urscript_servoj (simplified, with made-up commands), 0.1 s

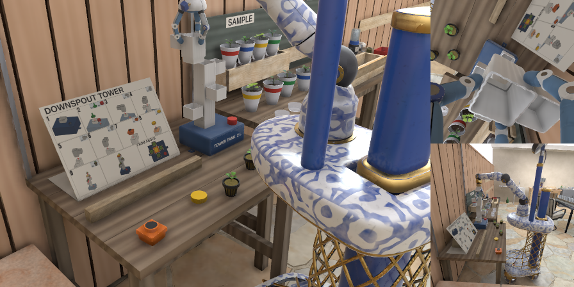R joints -45 42 -58 71 35 85 -26, 576 124 420, 0 1 -100, 95 30 0, 60, tips 0 -36 145, 35 19 146, -35 19 146. Torso joints 575. Base. Camera -640 733 710, 78 -44 -45, -49 -87 0
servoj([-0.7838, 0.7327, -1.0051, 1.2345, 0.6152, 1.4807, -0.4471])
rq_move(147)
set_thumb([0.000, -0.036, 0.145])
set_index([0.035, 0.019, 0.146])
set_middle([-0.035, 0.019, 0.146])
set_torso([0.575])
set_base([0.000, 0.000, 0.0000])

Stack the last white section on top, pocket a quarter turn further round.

servoj([-0.6115, 0.7961, -0.9761, 1.0753, 0.6444, 1.5497, -0.5065])
rq_move(173)
set_thumb([0.000, -0.016, 0.139])
set_index([0.003, 0.005, 0.133])
set_middle([-0.003, 0.005, 0.134])
